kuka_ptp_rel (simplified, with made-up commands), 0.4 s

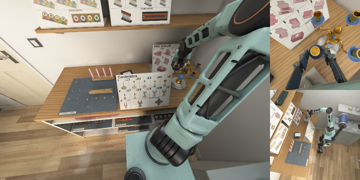R joints 51 25 30 107 -39 25 33, 557 -284 245, 42 -27 -87, -48 -88 5, 45. Torso joints 438. Base. Head -7 53. Camera -6 126 716, 60 -7 -80, -11 -99 0

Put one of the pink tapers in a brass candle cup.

PTP_REL {A1 2.19, A2 -6.43, A3 7.29, A4 3.06, A5 6.92, A6 4.15, A7 -4.57}
GRIP(37.9)
SET_torso({t1 -0.9})
